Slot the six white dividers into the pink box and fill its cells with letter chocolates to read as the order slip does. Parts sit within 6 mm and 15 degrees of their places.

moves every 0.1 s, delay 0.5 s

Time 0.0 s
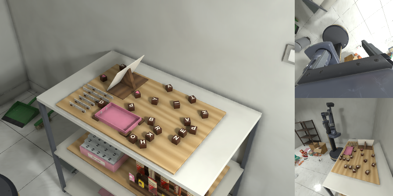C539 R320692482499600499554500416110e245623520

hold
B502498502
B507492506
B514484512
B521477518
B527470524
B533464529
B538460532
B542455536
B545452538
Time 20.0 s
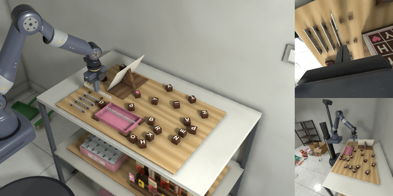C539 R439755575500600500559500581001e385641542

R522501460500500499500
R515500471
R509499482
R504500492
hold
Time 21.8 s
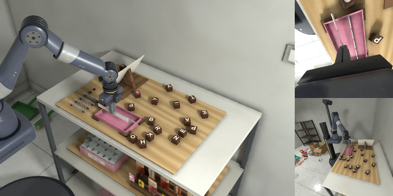C539 R461757537499600501559500581001e397644523

R502502498
R501501499
R500502499499500498500
R500504499
R500505500498500498500
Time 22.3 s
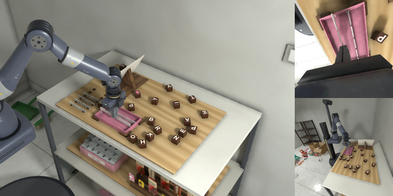C539 R463761535497600502559500581001e402647523

R500506500498500498500
R499507500
R499507500
R499506500
R499505500
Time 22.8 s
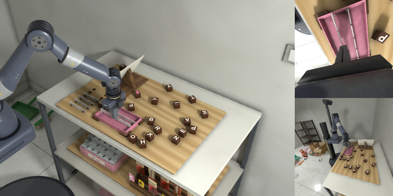C539 R464763535499600501559500581001e402648523

hold
hold
R499501500500500500511
hold
hold
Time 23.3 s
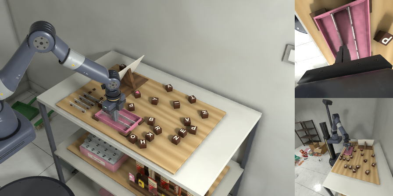C539 R464766535500600500559500581001e403649524

hold
R499498500
R499493500
R499488500
R497483503
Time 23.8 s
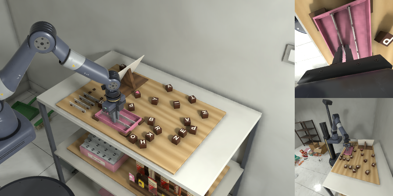C539 R463767535500600500559500581012e404650524

R492480509500500500518
R483483520
R474490529
R470496535
R469499537
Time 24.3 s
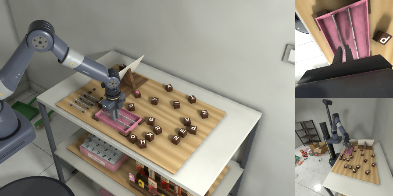C539 R463764535500600500559500581012e402648524

R467500539
R467501539
R467501539
R469501536
R471501534
